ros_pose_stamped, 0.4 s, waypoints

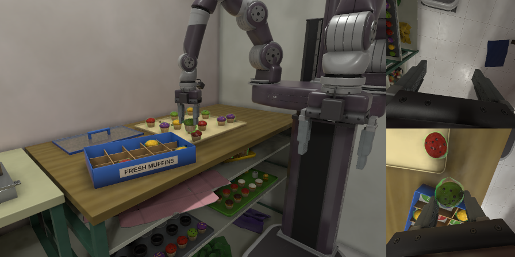R 330 -358 124, 0 0 -100, -32 95 0, 52. L 466 176 173, 0 0 -100, 0 100 0, 94. Base. Camera 967 282 358, -69 -67 -28, -69 72 -2
right_pose: {position: {x: 0.3297, y: -0.3585, z: 0.1242}, orientation: {x: 0.164, y: -0.986, z: -0.001, w: 0.001}}
right_gripper: {position: 0.0518}
left_pose: {position: {x: 0.4656, y: 0.1758, z: 0.1725}, orientation: {x: 0.000, y: -1.000, z: 0.000, w: 0.001}}
left_gripper: {position: 0.0940}
base: {forward: 0.0000, left: 0.0000, turn_left: 0.000}

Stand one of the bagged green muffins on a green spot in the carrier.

right_pose: {position: {x: 0.3992, y: -0.4212, z: 0.1114}, orientation: {x: 0.250, y: -0.968, z: -0.001, w: 0.001}}
right_gripper: {position: 0.0494}
left_pose: {position: {x: 0.4663, y: 0.1746, z: 0.1724}, orientation: {x: 0.000, y: -1.000, z: -0.001, w: 0.001}}
